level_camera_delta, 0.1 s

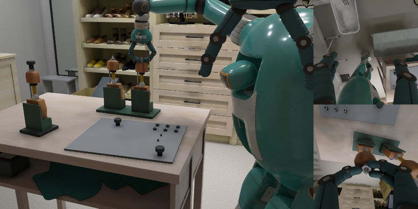R -66 222 1298, -1 99 12, -100 -2 9, 11, tips 0 -16 129, 12 11 130, -12 13 130. L 142 85 417, 1 100 0, -87 1 49, 126, tips 0 75 145, 12 -74 147, -12 -74 147. Base. Camera 466, 0 31 95, 100 0 0

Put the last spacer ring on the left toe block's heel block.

R500498500500500500504t500497500i500503500m500503500 L500500500 B500500500
